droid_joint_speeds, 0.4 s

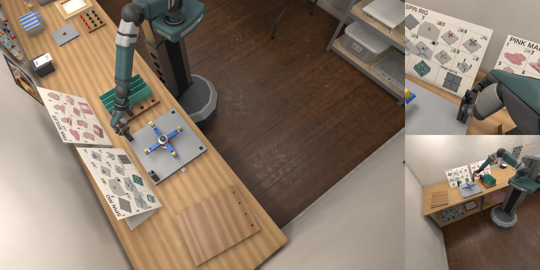R joints 76 58 82 -3 38, 261 -684 924, 41 -11 -91, -27 -96 -1, 12, tips 16 28 124, 15 65 125, 6 45 63. Torso joints 722. Base. Camera 1031 -797 2100, -32 28 -90, 77 64 -8

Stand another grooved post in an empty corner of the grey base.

[0.00, -0.03, 0.02, 0.02, 0.00, 0.70, 0.001, -0.054, 0.005, -0.003, 0.056, 0.006, 0.000, 0.002, 0.008, 0.001, 0.000, 0.000, 0.000]
